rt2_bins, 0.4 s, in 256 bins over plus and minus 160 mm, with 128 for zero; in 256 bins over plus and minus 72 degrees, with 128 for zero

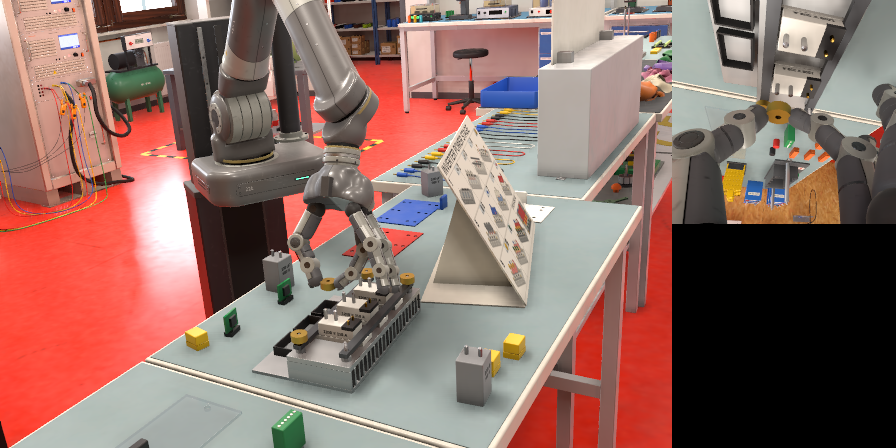R 661 -56 145, 27 -30 -91, 70 71 -2, 19, tips 0 -28 175, 30 95 177, 0 14 177, -30 96 176. Base. Camera 1642 -448 606, -87 36 -34, 41 91 -8

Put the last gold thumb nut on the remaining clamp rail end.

0 175 117 113 128 128 181 247 128 128 128 128 128 128 128 128 128 128 128 128 128 128 128
